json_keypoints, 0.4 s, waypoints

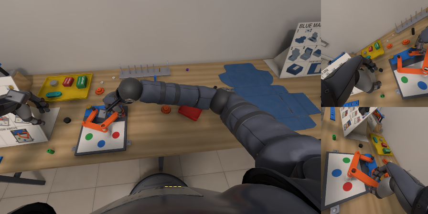R 443 142 904, -5 6 -100, 67 74 1, 19, tips 15 29 124, 24 63 125, 6 63 125, -10 43 56, -22 42 51. L 391 350 1019, 0 0 -100, -98 -18 0, 34, tips 15 -22 125, 24 -71 126, 6 -72 126, -10 -41 66, -21 -39 59. Base. Camera 121 -9 1393, 55 -8 -83, -14 -99 0
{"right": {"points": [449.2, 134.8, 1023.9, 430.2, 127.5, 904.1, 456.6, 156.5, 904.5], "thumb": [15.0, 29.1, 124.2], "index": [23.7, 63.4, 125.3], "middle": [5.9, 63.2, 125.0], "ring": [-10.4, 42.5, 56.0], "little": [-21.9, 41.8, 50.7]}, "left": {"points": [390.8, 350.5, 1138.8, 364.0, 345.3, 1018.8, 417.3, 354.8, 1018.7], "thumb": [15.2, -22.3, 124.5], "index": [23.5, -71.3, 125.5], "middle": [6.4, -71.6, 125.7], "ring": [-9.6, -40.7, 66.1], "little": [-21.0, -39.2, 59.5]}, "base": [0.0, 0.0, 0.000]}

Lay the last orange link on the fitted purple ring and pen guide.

{"right": {"points": [450.2, 136.4, 1022.7, 436.8, 133.3, 902.8, 453.3, 151.5, 903.0], "thumb": [16.0, 42.9, 120.5], "index": [22.8, 56.8, 123.6], "middle": [6.1, 57.4, 122.9], "ring": [-10.6, 42.6, 55.8], "little": [-21.5, 41.7, 50.7]}, "left": {"points": [390.7, 350.0, 1139.1, 363.8, 344.7, 1019.2, 417.5, 354.4, 1019.1], "thumb": [15.3, -22.4, 124.5], "index": [23.5, -71.0, 125.5], "ring": [-9.6, -40.7, 65.4], "little": [-21.6, -39.3, 59.0]}}
